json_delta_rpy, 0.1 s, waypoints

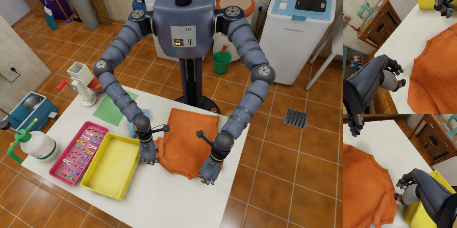R 652 -87 963, -23 6 -97, 97 10 -23, 19, tips 15 30 124, 21 64 125, 4 64 125, -13 64 122, -28 66 109. L 707 156 955, -8 5 -100, -86 50 9, 19, tips 15 -30 124, 21 -64 125, 4 -64 125, -13 -64 122, -28 -66 109. Base. Camera 968 147 1879, -51 -18 -84, -15 98 -12

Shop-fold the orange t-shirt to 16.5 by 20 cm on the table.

{"right": {"position": {"x": -9.3, "y": 2.0, "z": 16.7}, "rotation": {"roll": -0.3, "pitch": -0.5, "yaw": -0.3}, "thumb": {"thumb_x": -0.1, "thumb_y": -0.1, "thumb_z": 0.5}, "index": {"index_x": 0.4, "index_y": 0.8, "index_z": 0.5}, "middle": {"middle_x": -0.2, "middle_y": 0.6, "middle_z": 0.0}, "ring": {"ring_x": 0.0, "ring_y": 0.2, "ring_z": 0.1}, "little": {"little_x": -0.3, "little_y": -0.9, "little_z": 0.4}}, "left": {"position": {"x": -0.9, "y": 8.0, "z": 11.7}, "rotation": {"roll": -0.3, "pitch": -1.8, "yaw": 0.5}, "thumb": {"thumb_x": 0.1, "thumb_y": -0.2, "thumb_z": 0.0}, "index": {"index_x": -0.1, "index_y": -0.1, "index_z": -0.5}, "middle": {"middle_x": 0.0, "middle_y": -0.7, "middle_z": 0.3}, "ring": {"ring_x": 0.0, "ring_y": -0.2, "ring_z": 0.1}, "little": {"little_x": 0.1, "little_y": 0.0, "little_z": 0.0}}, "base": {"forward": 0.4, "left": 0.0, "turn_left": -0.1}}
